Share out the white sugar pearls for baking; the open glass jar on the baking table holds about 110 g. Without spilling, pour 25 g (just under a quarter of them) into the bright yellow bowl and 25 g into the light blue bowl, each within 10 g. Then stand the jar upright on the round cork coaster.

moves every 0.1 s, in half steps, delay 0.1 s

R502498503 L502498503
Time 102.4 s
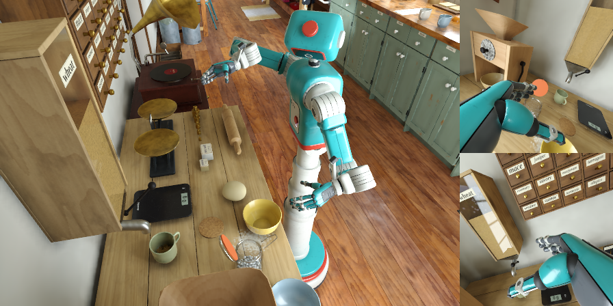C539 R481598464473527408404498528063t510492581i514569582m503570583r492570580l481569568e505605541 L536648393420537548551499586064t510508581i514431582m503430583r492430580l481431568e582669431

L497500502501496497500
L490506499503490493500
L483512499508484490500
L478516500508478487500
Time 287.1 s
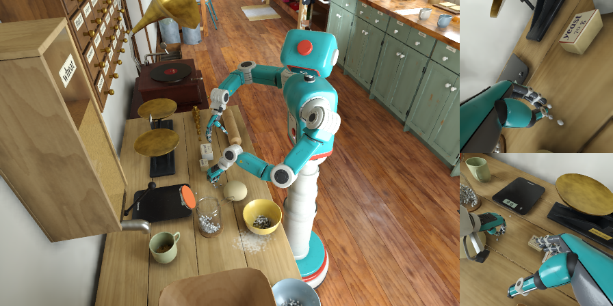C539 R477680501540577451409539486063t510492581i514569582m503570583r492570580l481569568e512640564 L472710468500600500600500508002t510475582i515463583m505463582r494473541l485474538e537679442

L502498499r500500501
L501500497r500500501
Lr500500501l500500501
L502498499r500500501
Lr500500501
hold
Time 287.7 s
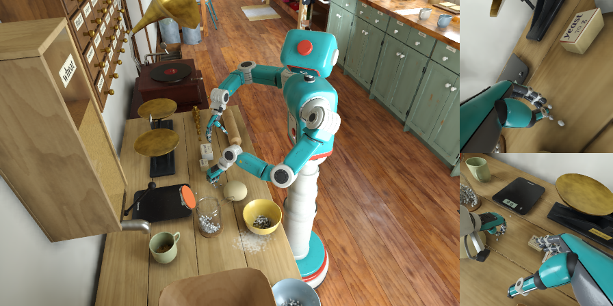C539 R477680501540577451409539486063t510492581i514569582m503570583r492570580l481569568e512640564 L472710468500600500600500508002t510475582i515463583m505463582r494473543l486474539e537679442

Lt500504500i499503499m499503499
Lt500505500i499504498m499504498
Lt500505500m499504498
Lt499506501i499503499m499503498
Lt499507500i499503498m500503498
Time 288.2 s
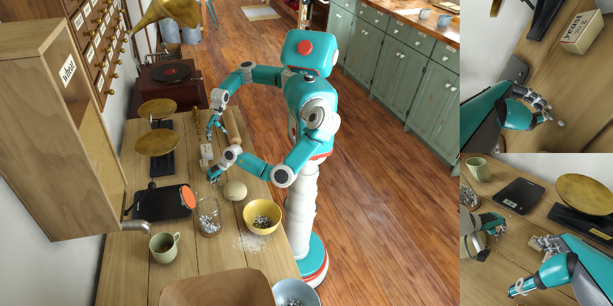C539 R477680501540577451409539486063t510492581i514569582m503570583r492570580l481569568e512640564 L472710468500600500600500508003t510479582i514467581m504466581r494473543l486474539e537679442

Lt499506500i499502499
Lt499506500
Lt499505500i500501499m500501499
Li500501499
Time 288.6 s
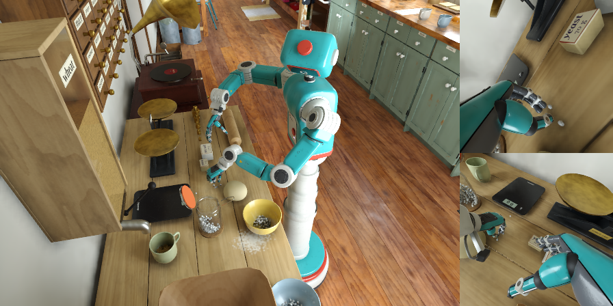C539 R477680501540577451409539486063t510492581i514569582m503570583r492570580l481569568e512640564 L472710468500600500600500508008t509486582i513469580m504469579r494473543l486474539e537679442

hold
hold
L498502497507496493500
L492504495514492489500
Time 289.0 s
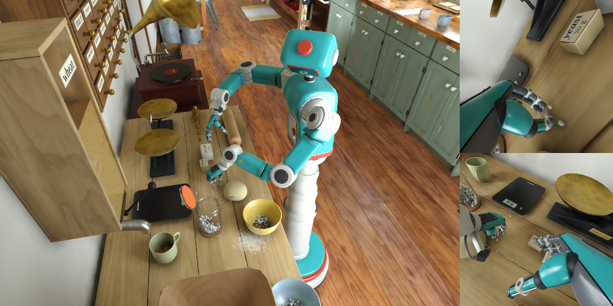C539 R477680501540577451409539486063t510492581i514569582m503570583r492570580l481569568e512640564 L472710468501600500600499508010t508490582i513470579m503470578r494473543l486474539e537679442

L490504495520488483500
L490506492521486481500
L491504494521486481500
L492506495518488484500
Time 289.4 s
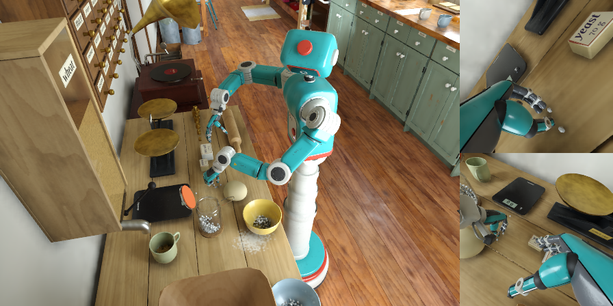C539 R477680501540577451409539486063t510492581i514569582m503570583r492570580l481569568e512640564 L469711467513598515598485516010t508490582i513470579m503470578r494473543l486474539e533677444

L498510497511492491500
L501516497
L503516498500500500500
L504512500
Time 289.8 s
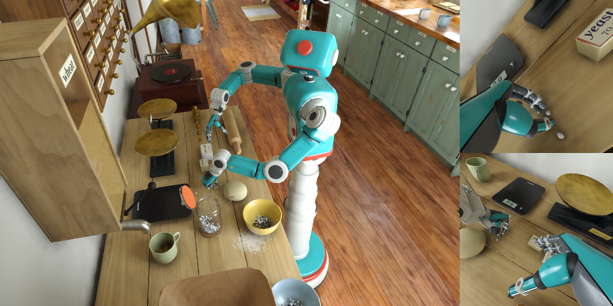C539 R477680501540577451409539486063t510492581i514569582m503570583r492570580l481569568e512640564 L468714467518596522596478519010t508490582i513470579m503470578r494473543l486474539e531676445

L504506500
L502504499
hold
hold
